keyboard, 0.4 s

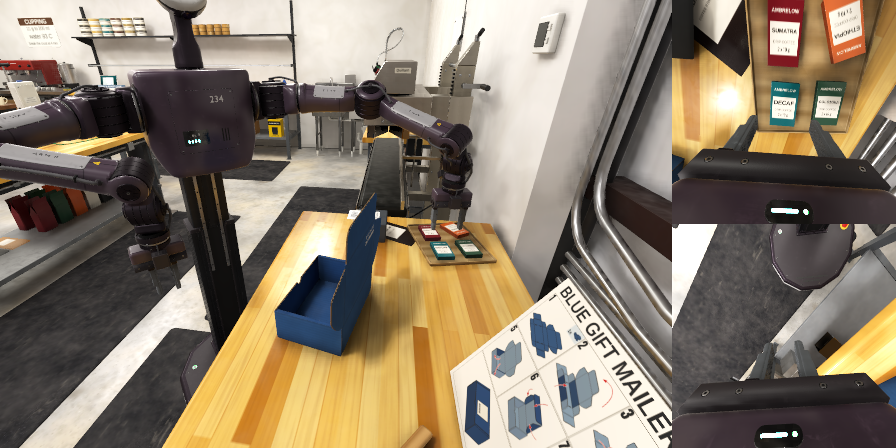R -413 501 639, 0 100 0, 83 0 56, 30. L 354 488 926, 0 100 0, 100 0 2, 74. Base. Camera 596, 0 46 89, 100 0 0

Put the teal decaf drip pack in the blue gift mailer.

L> f44 s1
